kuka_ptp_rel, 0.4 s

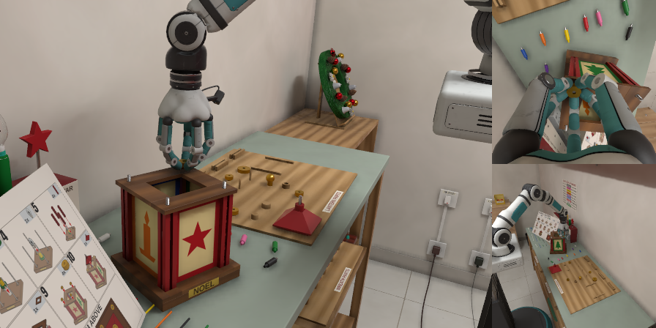R joints -30 51 80 0 49 -83, 609 314 203, 0 0 -100, -38 93 0, 19, tips 0 -17 145, 16 -6 145, 10 14 145, -10 14 145, -17 -6 146. Torso joints 830. Base. Camera 154 1086 526, 36 -87 -34, -91 -40 6

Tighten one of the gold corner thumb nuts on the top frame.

PTP_REL {A1 0.02, A2 0.01, A3 0.05, A4 -0.07, A5 0.02, A6 45.30}
GRIP(3.8)
